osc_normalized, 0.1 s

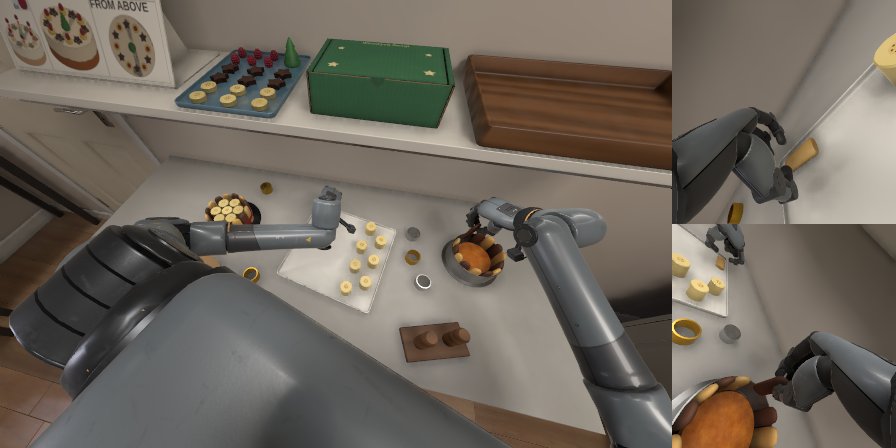R 616 -134 132, 25 -2 -97, 54 83 12, 8, tips 17 33 123, 25 59 124, 6 57 125, -13 40 63. L 520 307 34, 8 37 -92, -97 -18 -15, 18, tips 17 -22 107, 26 -70 109, 6 -44 75, -13 -40 66. Base. Head 30 56. Camera 112 36 660, 48 28 -83, 50 -87 0

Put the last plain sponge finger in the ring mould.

[0.007, 0.008, -0.046, 0.003, -0.010, 0.013, 1.00, 0.000, 0.000, 0.000, 0.000, 0.000, 0.000, 0.000, 0.000, 0.000, 0.000, 0.000, 0.000, -0.003, 0.003, -0.028, 0.000, 0.000, 0.000, 0.61, 0.000, 0.000, 0.000, 0.000, 0.000, 0.000, 0.000, 0.000, 0.000, 0.000, 0.000, 0.000, 0.000, 0.000, 0.000, 0.000, 0.000]
